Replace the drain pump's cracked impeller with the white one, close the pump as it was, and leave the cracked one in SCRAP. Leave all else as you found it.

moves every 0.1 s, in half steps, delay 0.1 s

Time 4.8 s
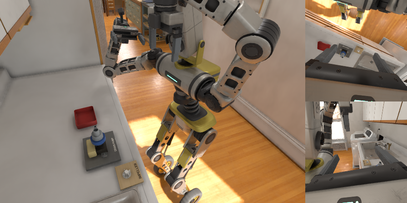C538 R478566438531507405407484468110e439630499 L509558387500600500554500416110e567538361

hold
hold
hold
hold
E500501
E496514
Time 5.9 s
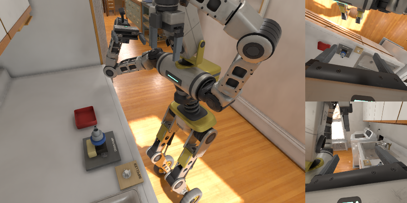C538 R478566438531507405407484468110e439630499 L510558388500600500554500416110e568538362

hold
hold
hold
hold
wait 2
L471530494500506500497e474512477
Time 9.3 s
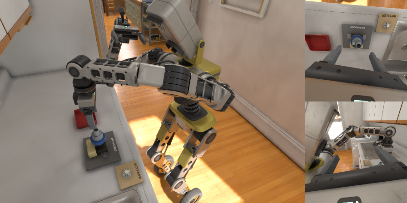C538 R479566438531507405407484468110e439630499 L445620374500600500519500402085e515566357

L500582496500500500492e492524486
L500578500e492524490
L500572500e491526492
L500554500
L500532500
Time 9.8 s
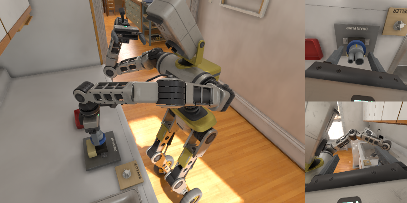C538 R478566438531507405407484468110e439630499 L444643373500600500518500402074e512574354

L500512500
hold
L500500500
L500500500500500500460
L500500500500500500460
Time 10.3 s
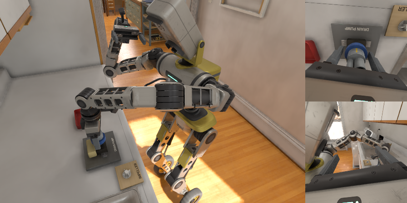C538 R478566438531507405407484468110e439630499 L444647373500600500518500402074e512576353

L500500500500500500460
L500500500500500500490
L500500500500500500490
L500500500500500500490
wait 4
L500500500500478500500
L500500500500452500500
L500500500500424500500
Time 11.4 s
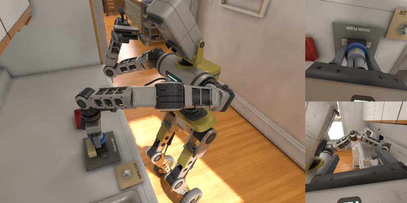C538 R478566438531507405407484468110e439630499 L444647373500600500530500404058e512576353

L500500500500404500500e500482514
L500500500500396500500e499488509
L500500500500394500500
L500500500500394500500e500500500
L500500500500394500500
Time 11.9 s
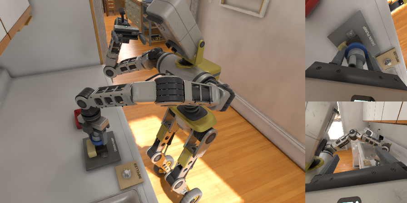C538 R479566438531507405407484468110e439630499 L444647373500600500594500465058e512573356

L500500500500394500500e501502498
L499500502500394500500
L499500502500394500500e499504497
L497500501500394500500
L497500501500394500500e501502498
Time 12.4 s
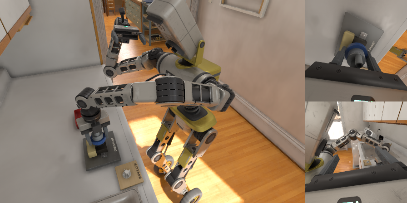C538 R479566438531507405407484468110e439630499 L445647373500600500581500559058e512573355

L497500501500394500500
L497500501500392500500e501502498
L497500501500392500500
L497500501500394500500e500502500
L497500501500394500500
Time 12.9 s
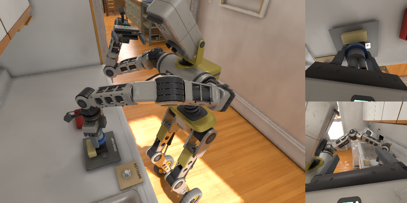C538 R479566438531507405407484468110e439630499 L445647373500600500493500600058e512573356

L498500499500394500500e498502499
L498500499500394500500
L498500499500394500500e498502499
L498500499500398500500
L498500499500424500500e500502500
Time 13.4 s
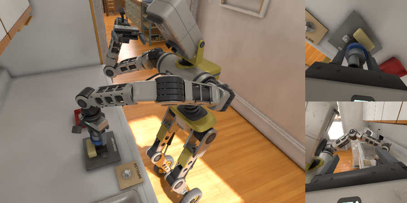C538 R478566438531507405407484468110e439630499 L445647373500600500413500549058e512573356

L498500499500454500511e500508493
L498500499500478500500
hold
hold
L500500500500508500500
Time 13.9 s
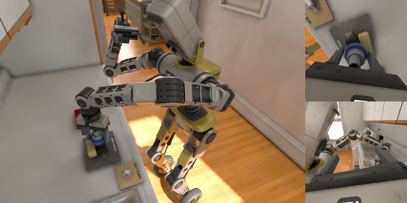C538 R478566438531507405407484468110e439630499 L444647373500600500402500520069e512573355

L500500500500544500500
L500500500500580500500
L500500500500598500500
L501500498500602500500
L500500500500602500500
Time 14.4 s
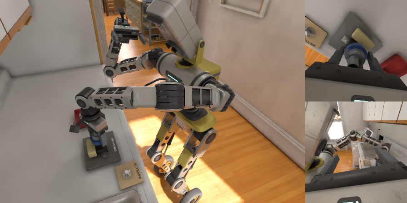C538 R478566438531507405407484468110e439630499 L444647373500600500431500572069e512576353

L500500500500602500500
L500500500500602500500
L500500500500602500500
L500500500500602500500
L500500500500602500500e500508496
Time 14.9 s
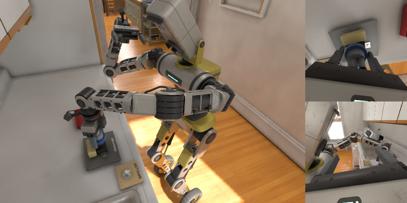C538 R478566438531507405407484468110e439630499 L444647373500600500519500598069e512581350

L500500500500602500500
L500500500500602500500
L500500500500602500500
L500500500500602500500
L500502500500602500500
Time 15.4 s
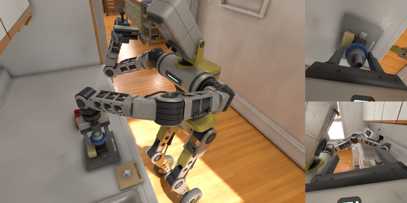C538 R478566438531507405407484468110e439630499 L444647373500600500592500540069e512584348

L500500500500602500500
L500500500500602500500e499508497
L500500500500602500500
L500500500500602500500
L500500500500602500500
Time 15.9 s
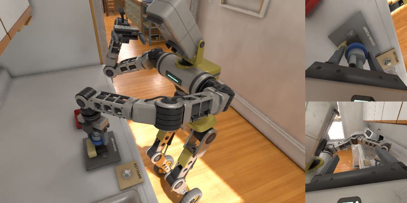C538 R478566438531507405407484468110e439630499 L444647373500600500585500448069e512587347

L500500500500602500500
L500500500500598500500
L500500500500580500500e500502500
L500500500500560500500
L500500500500532500500
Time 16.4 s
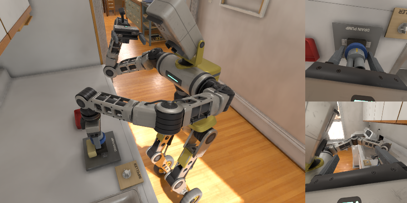C538 R478566438531507405407484468110e439630499 L444647373500600500517500402069e511590346

L500500500500510500500
hold
L500500500500500500460
L500500500500500500460
L500500500500500500460
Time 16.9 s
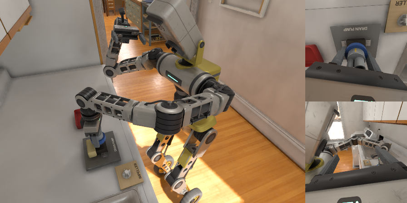C538 R478566438531507405407484468110e439630499 L444647373500600500508500400058e511590346

L500500500500500500490
L500500500500500500490
L500500500500500500490
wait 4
L500500500500454500500
L500500500500408500500
L500500500500390500500
L500500500500390500500
L500500500500390500500e502484504
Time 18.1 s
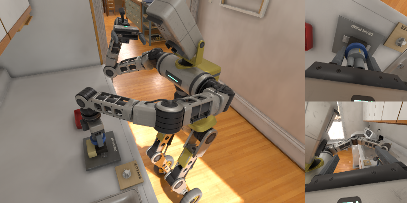C538 R478566438531507405407484468110e439630499 L444647373500600500558500419058e512589346

L500500500500390500500
L500500500500390500500
L500500500500390500500
L500500500500390500500
L500500500500390500500e500482507
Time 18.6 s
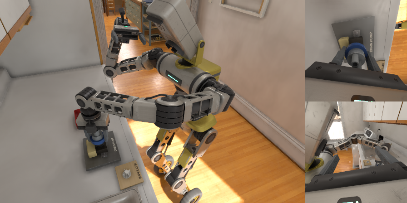C538 R478566438531507405407484468110e439630499 L444646373500600500600500508058e512586347

L499500502500388500500
L499500502500388500500
L499500502500390500500
L498500499500390500500
L498500499500390500500e500482512
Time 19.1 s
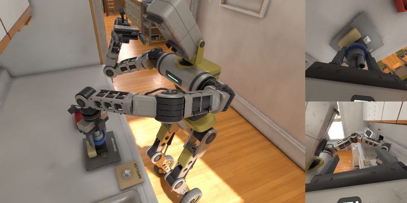C538 R479566438531507405407484468110e439630499 L445646373500600500543500590058e512582349

L498500499500390500500
L498500499500390500500
L498500499500390500500
L498500499500390500500
L498500499500390500500
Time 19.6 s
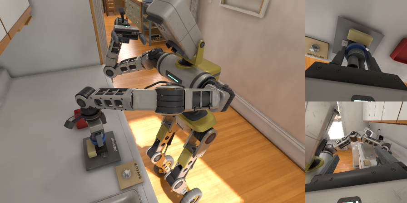C538 R479566438531507405407484468110e439630499 L445646373500600500445500583058e512577352

L498500499500390500500e501478517
L498500499500394500500
L498500499500422500500
L498500499500454500511
L498500499499478502500
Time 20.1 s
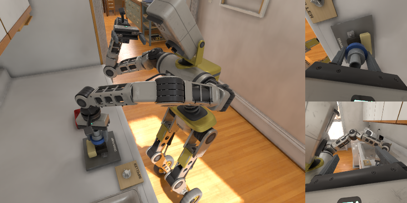C538 R479566438531507405407484468110e439630499 L444646373500600500400500505058e512573355

L500500500500500500500
L502500501500546500500
L500500500500588500500
L500502500500606500500
L500500500500610500500
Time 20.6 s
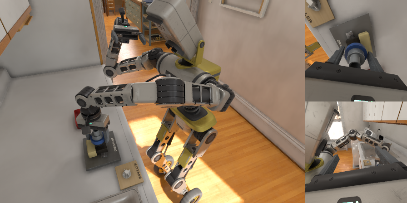C538 R478566438531507405407484468110e439630499 L444646373500600500404500528069e512574354

L500500500500610500500
L500500500500610500500
L500500500500610500500
L500500500500610500500e499510494
L500500500500610500500
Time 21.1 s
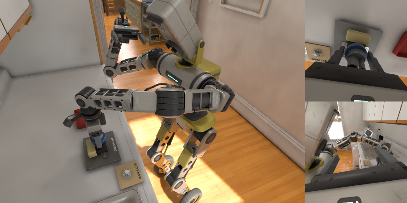C538 R478566438531507405407484468110e439630499 L444646373500600500475500597069e512580350

L500500500500610500500
L500502500500610500500
L500500500500610500500
L500500500500610500500
L500500500500608500500
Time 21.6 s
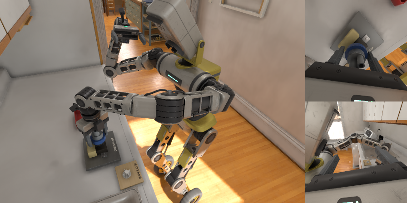C538 R478566438531507405407484468110e439630499 L444646373500600500571500571069e512583348

L500502500500608500500e500510496
L500500500500610500500
L500500500500610500500
L500500500500606500500
L500500500500586500500
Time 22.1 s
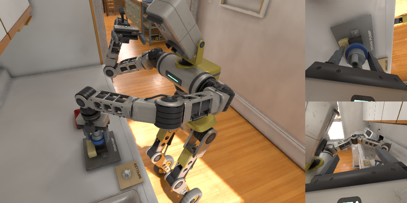C538 R478566438531507405407484468110e439630499 L444646373500600500597500476069e511587347

L500500500500562500500
L500500500500532500500
L500500500500510500500
hold
L500500500500500500460
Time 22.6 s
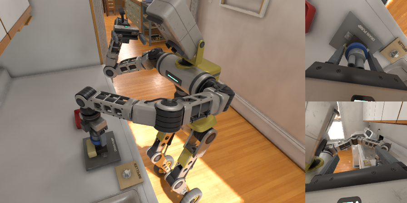C538 R478566438531507405407484468110e439630499 L444646373500600500574500433069e511589346

L500500500500500500460
L500500500500500500460
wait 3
L500500500500500500460
L500500500500500500490
L500500500500492500490
L500500500500454500490e500488504
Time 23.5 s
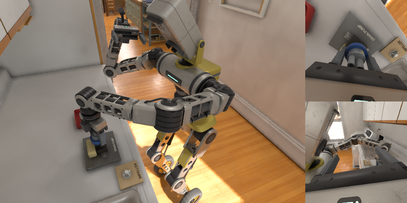C538 R478566438531507405407484468110e439630499 L444646373500600500574500433058e511589346

L500498500500412500500
L500498500500394500500
L499498502500390500500
L499498502500390500500
L499498502500390500500
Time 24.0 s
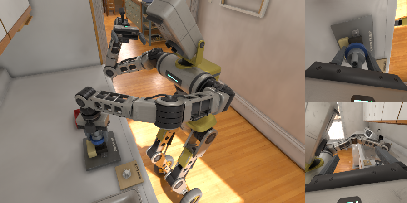C538 R478566438531507405407484468110e439630499 L444646373500600500600500502058e512586347

L499498502500390500500e503482507
L499498502500390500500
L499496502500390500500
L497496501500390500500
L497496501500390500500
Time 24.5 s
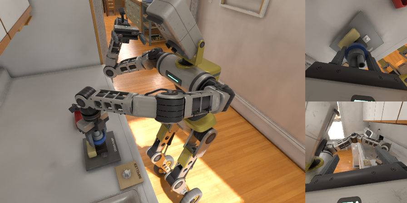C538 R478566438531507405407484468110e439630499 L445646373500600500550500587058e512582349

L497496501499388502500e503478511
L498496499500388500500
L498496499500390500500
L498496499499390502500
L498496499500390500500
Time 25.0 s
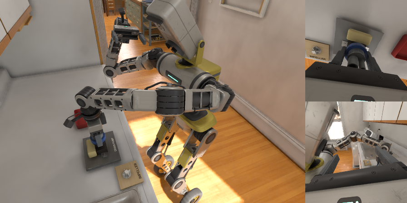C538 R478566438531507405407484468110e439630499 L445646373500600500450500587058e512578351

L498496499500390500500e500476519
L498494499500390500500
L498494499500390500500
L498494499500388500500e501488510
L500498500500390500500e500496504
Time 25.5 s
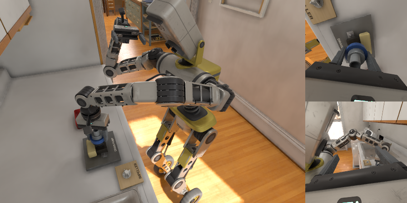C538 R478566438531507405407484468110e439630499 L444645373500600500400500502058e512572355

L502502501500396500500
L500500500500422500500
L501498498500454500500
L500500500501480498500
hold
